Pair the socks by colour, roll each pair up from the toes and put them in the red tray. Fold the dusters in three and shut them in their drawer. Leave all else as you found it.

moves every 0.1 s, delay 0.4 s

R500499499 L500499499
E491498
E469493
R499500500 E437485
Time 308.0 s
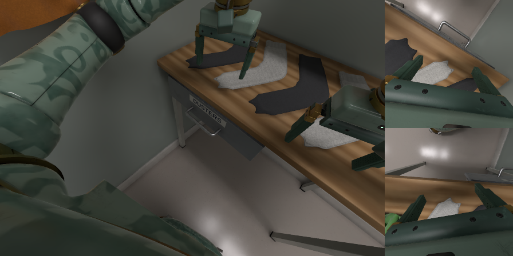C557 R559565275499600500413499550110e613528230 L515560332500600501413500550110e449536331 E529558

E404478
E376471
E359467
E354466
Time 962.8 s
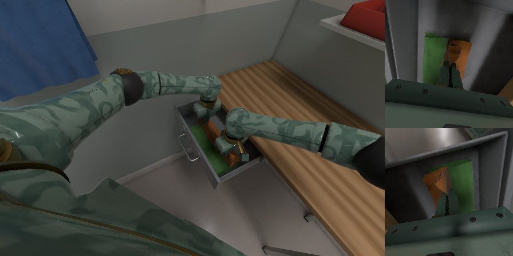C554 R531642314498600499410498457004e578558268 L511642357498600499590502543004e451563326 E526554

R497502497 L497503498
hold
R500500499
hold
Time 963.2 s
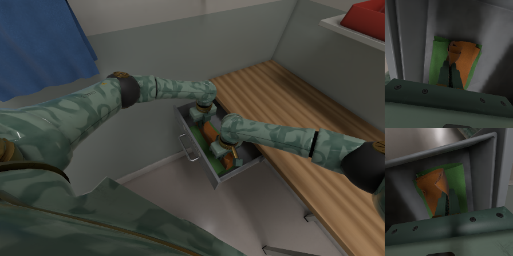C554 R527646312496600498410495457004e576561268 L507646355496600498590505543004e448565326 E526554

R499500499500500499490 L499499500500500500490
R497503499502499496500 L496502498501500497500
R494505498503499494500 L492505497503499494500
R492505496504500493500 L490505496503499493500
R493504496504500494511 L492504496503500494511
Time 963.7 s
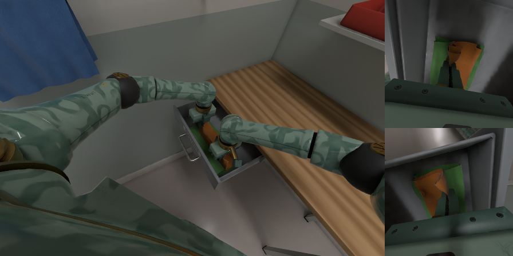C554 R527646312495600498410495457003e576561268 L507646354496600498590505543004e448565326 E526554

R495502497502500497500 L496502497502501496500
R497500498501500499519 L498501498500500498512
R497499499 L498499498
R497498498500500500500 L497498498
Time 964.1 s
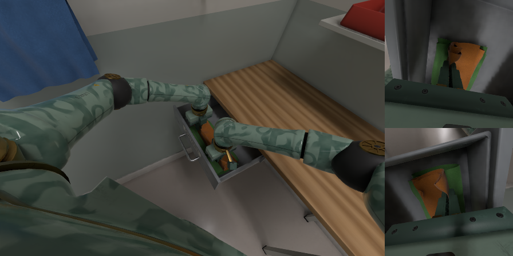C554 R525648311504600502410505456003e572561270 L504648353504600502590496544010e439566326 E526554

R497496498499500501500 L497495498500500501500
R497493498e501493502 L497493498499500502500
R498489498499500502500 L497489498499500502500
R498485498499500502500 L498485499499500502500
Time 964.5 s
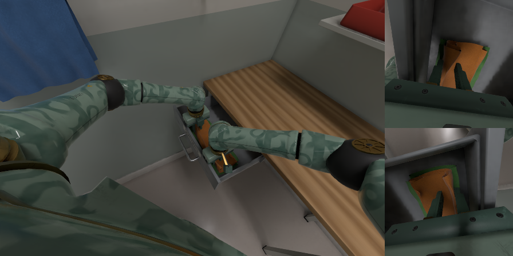C554 R523649310506600503410507456025e570561270 L502648353506600502590493544027e437566326 E526554

R499480499 L499480500
R501476500499500500503 L501475500
R505470502500500499500 L504469502
R508465504501500498503 L507464503501500499504
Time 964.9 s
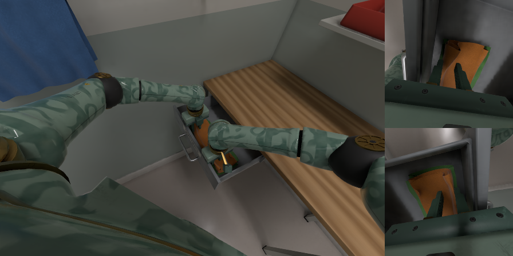C554 R522645310504600502410504456025e572557271 L501645352504600502590496544027e436564327 E526554

R511461505502500496500 L511461505502500496500
R514461506502501494500 L513461507503501494500
R514462507503501494500 L515462507503500494500
R514465507503500494500 L515465507502500494500e501482504
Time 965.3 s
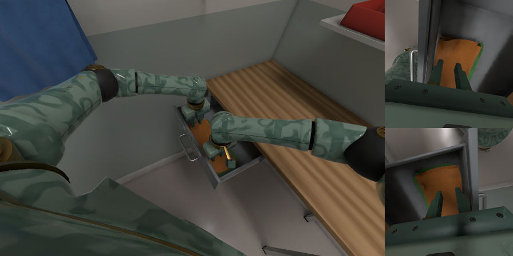C554 R523634310504600502410505456030e575549272 L502633353504600502590496544027e435558329 E526554

R512472506502500495500 L512471505502500495500e501485503
R508480504501500496500 L508480504
R504490502 L504490501
hold
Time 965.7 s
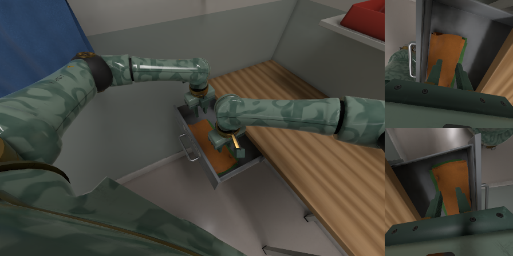C554 R528618313511599506411513457030e578537272 L508617355512599506589487543031e434551330 E526554

hold
hold
L499499500
hold
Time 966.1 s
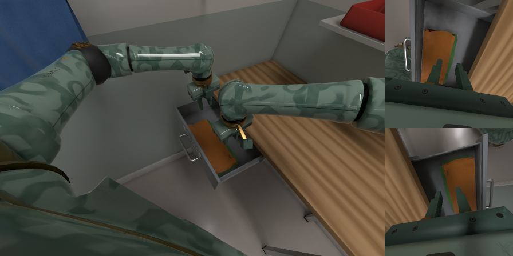C554 R531611314516598508412517457030e578533272 L511611357515599507589484543031e434548331 E526554

hold
R499499500 L499499500
hold
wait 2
R501499499503497501500 L501499498502500499500
